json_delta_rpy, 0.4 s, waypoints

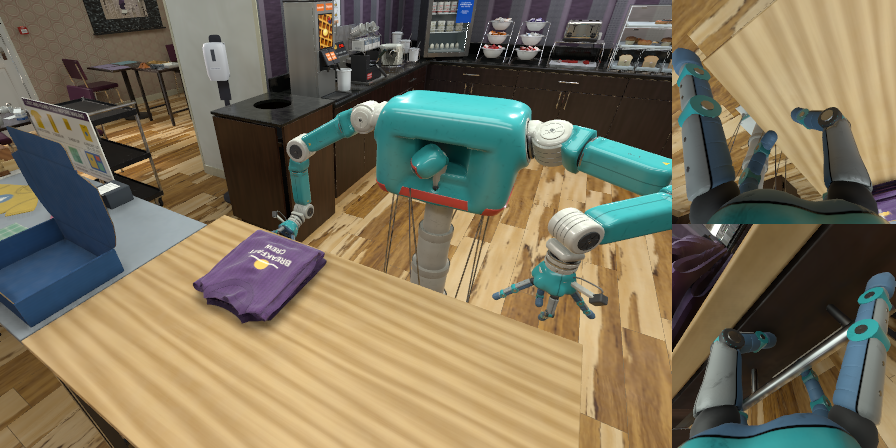R 249 -572 720, 95 -2 -31, -31 0 -95, 36, tips 0 -20 120, 94 0 110, 0 29 124, -93 0 111. L 406 350 984, 0 -1 -100, 97 23 0, 26, tips 0 20 123, 94 0 110, 0 -20 123, -96 0 109. Base. Camera 1112 254 1590, -71 -44 -55, -51 86 -2

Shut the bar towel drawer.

{"right": {"position": {"x": 1.3, "y": 0.3, "z": -1.6}, "rotation": {"roll": -0.2, "pitch": -0.2, "yaw": -0.4}, "grip": 0.44, "thumb": {"thumb_x": 0.0, "thumb_y": -20.2, "thumb_z": 6.5}, "index": {"index_x": 10.4, "index_y": 0.0, "index_z": -11.3}, "middle": {"middle_x": 0.0, "middle_y": -1.3, "middle_z": -1.0}, "ring": {"ring_x": -7.8, "ring_y": 0.0, "ring_z": -8.0}}, "left": {"position": {"x": 0.0, "y": -0.4, "z": 0.1}, "rotation": {"roll": 0.0, "pitch": -0.2, "yaw": -0.2}, "index": {"index_x": 2.1, "index_y": 0.0, "index_z": -1.4}, "middle": {"middle_x": 0.0, "middle_y": -1.1, "middle_z": 0.6}, "ring": {"ring_x": -0.5, "ring_y": 0.0, "ring_z": -0.2}}, "base": {"forward": -0.1, "left": 0.0, "turn_left": 0.0}}
